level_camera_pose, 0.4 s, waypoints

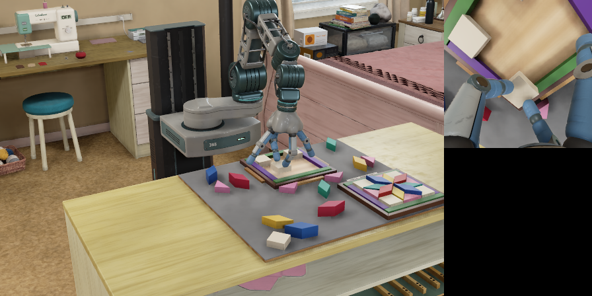R 162 748 1702, -10 99 -5, 45 0 -89, 28, tips 0 -22 157, 112 0 148, 0 24 158, -111 0 148. Base. Camera 825, -1 38 92, 100 3 0
R540687676490599495545500411028t500500500i500500500m500500500r500500500 B500500500

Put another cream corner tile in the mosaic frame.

R540688675490599495545500411012t500504499m500494497
